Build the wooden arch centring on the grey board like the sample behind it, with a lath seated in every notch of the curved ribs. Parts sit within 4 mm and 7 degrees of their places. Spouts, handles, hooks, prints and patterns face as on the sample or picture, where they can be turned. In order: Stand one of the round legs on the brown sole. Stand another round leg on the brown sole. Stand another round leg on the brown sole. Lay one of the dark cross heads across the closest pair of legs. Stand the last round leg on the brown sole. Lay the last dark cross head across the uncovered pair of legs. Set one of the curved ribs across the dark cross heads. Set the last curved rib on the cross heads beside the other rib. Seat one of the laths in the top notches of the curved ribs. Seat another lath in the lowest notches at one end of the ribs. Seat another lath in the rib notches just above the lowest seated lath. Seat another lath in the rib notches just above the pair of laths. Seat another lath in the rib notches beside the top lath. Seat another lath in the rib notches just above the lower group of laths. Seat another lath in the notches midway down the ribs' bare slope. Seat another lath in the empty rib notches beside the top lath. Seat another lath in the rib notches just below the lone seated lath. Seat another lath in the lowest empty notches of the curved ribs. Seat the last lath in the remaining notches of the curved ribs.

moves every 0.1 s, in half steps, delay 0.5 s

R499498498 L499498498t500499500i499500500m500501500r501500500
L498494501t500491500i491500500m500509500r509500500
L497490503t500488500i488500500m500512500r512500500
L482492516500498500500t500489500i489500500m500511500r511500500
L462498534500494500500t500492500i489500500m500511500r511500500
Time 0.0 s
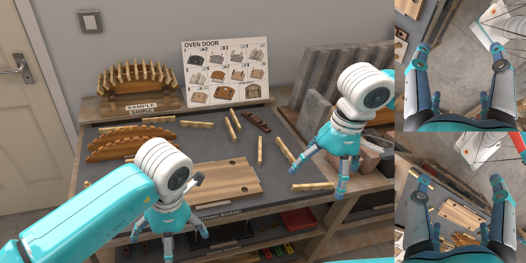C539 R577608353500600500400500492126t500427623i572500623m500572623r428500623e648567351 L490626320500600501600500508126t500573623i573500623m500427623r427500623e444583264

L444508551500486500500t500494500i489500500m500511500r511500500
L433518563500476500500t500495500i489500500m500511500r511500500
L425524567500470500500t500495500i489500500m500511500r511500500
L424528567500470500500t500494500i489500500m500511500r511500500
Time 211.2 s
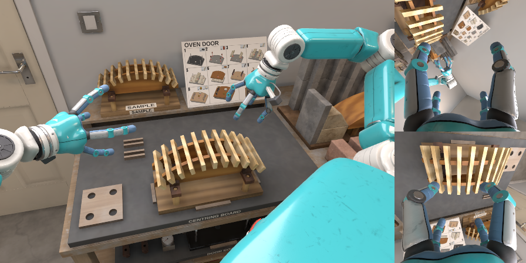C539 R539606410467594507420468551106t500440624i559500624m500559624r441500624e627565416 L453586363553528580415516551126t500573623i573500623m500427623r427500623e429585250

hold
hold
hold
hold
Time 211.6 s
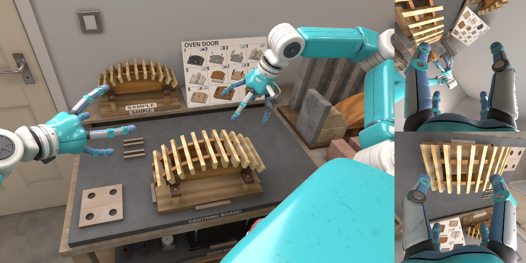C539 R539606411468594507420468551126t500428623i572500623m500573623r427500623e627565416 L453586363553528580415516551126t500573623i573500623m500427623r427500623e429585250

hold
hold
hold
hold
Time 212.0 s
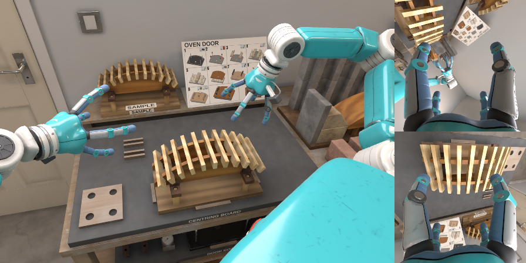C539 R539606411468594507420468551126t500427623i572500623m500573623r427500623e627565416 L453586363553528580415516551126t500573623i573500623m500427623r427500623e429585250

hold
hold
hold
hold
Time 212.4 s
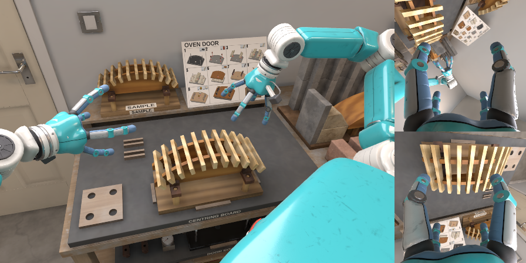C539 R539606411468594507420468551126t500427623i572500623m500573623r427500623e627565416 L453586363553528580415516551126t500573623i573500623m500427623r427500623e429585250

hold
hold
hold
hold
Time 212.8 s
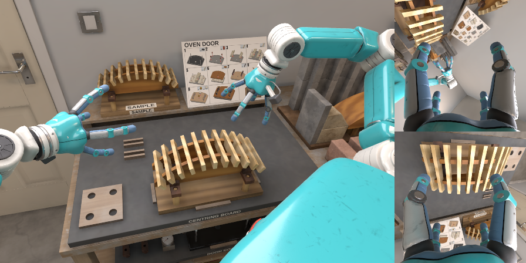C539 R539606411468594507420468551126t500427623i572500623m500573623r427500623e627565416 L453586363553528580415516551126t500573623i573500623m500427623r427500623e429585250

hold
hold
hold
hold
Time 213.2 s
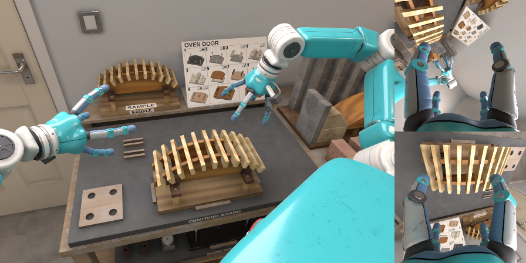C539 R539606411468594507420468551126t500427623i572500623m500573623r427500623e627565416 L453586363553528580415516551126t500573623i573500623m500427623r427500623e429585250

done
